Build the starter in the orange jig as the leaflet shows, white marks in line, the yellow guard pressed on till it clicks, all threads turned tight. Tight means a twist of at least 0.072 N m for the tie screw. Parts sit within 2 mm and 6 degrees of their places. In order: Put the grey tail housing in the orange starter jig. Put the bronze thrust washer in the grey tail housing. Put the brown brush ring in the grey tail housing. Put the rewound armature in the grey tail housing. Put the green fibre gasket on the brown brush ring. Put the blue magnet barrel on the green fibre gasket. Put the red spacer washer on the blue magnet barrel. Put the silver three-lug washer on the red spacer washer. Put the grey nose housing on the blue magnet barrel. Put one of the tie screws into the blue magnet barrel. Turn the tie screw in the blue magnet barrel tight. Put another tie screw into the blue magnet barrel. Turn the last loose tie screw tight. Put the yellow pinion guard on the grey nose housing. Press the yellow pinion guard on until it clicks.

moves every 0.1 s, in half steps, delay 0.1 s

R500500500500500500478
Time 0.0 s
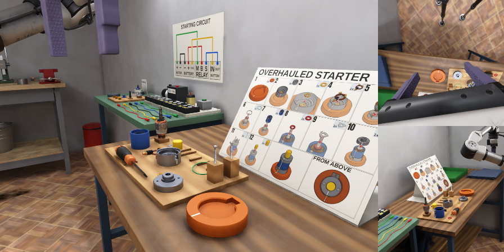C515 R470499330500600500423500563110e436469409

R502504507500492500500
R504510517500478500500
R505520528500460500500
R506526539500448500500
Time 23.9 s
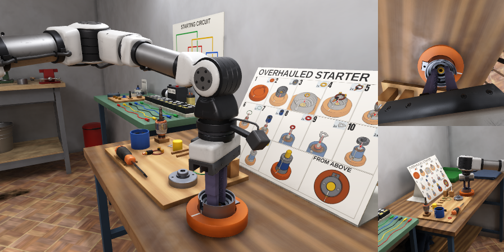C515 R514568357500600500446501416018e443490411

R479454537500506500500
R458474570500510500500
R442492598500514500500
R437504607500516500500
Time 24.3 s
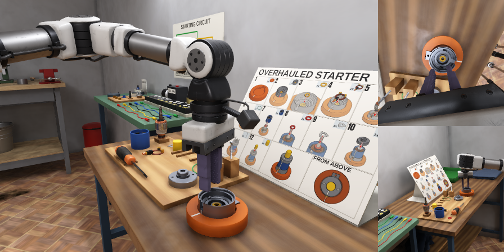C515 R508560367501600500442501419042e431486417

R436508611500516500500
R436510611499516502500
R434510610499516502500
R434510610502516501500
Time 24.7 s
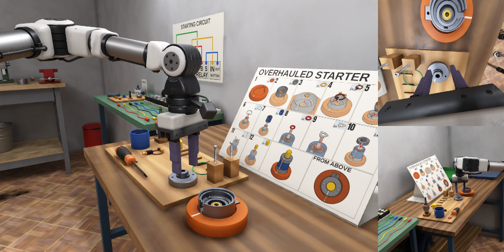C515 R495562389500600499433500426044e411487424

R436510611503516500500
R436510611502516501500
R435510613500516500500
R436510608500518500500
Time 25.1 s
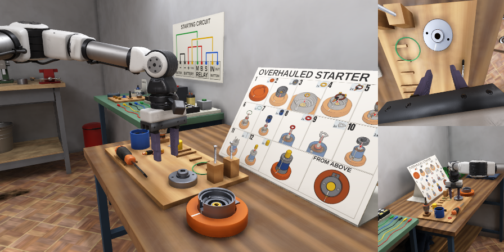C515 R481564414500600500424500435044e392489426

R439508601502516501500
R448508588502514501500
R461506570502510501500
R473504550500508500500
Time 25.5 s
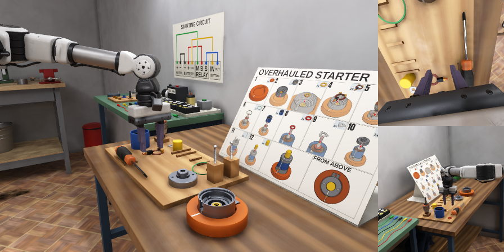C515 R470566432500600500418500443044e381490426

R485502527
hold
hold
hold
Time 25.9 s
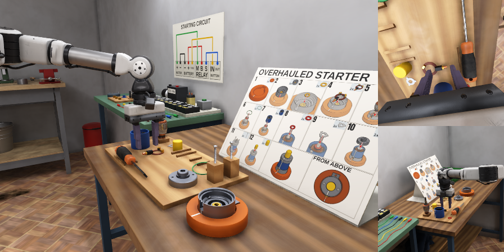C515 R468566436500600500417500444044e380491426

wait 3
R499514502500504500500
R497526503500506500500
R497530503
R499524502
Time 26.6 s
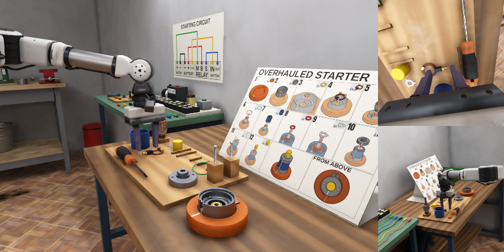C515 R468569436500600499415499447044e380493426

hold
hold
R500500500
R500500500500500500479e497508500
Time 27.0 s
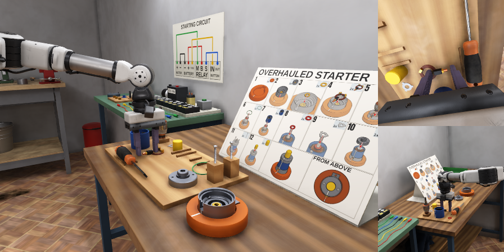C515 R468572436500600500415500447044e380494426

hold
hold
hold
hold
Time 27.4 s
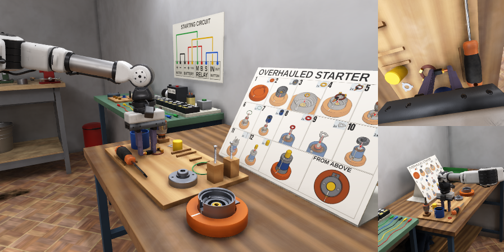C515 R468572436500600500415500447031e380495426

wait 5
R503476497
R505456488
R519454456
R535470422
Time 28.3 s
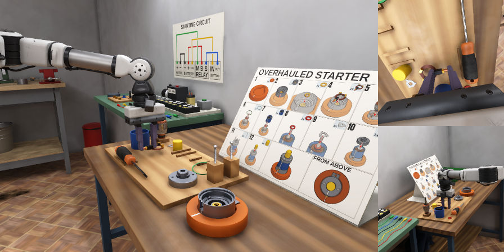C515 R470564431500600500415500447031e380491426

R550484396
R555490387
R556492382
R556492382
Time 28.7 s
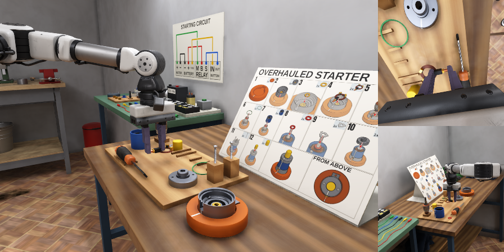C515 R480562411500600500415500447031e392488426

R555492384
R555492384
R555494384
R556494382
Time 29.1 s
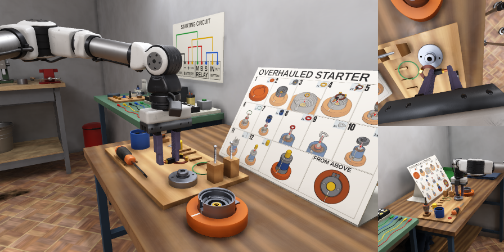C515 R491561387500600500415500447031e410487424

R555494384
R554494385
R552496394
R546498407
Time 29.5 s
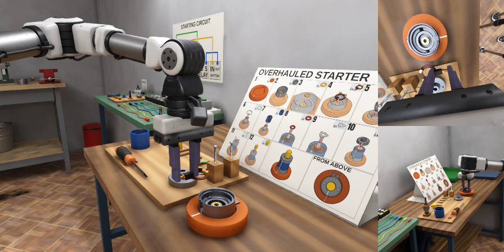C515 R503560362500600500415500447031e430486418

R534502429
R525504450
R512502474
hold
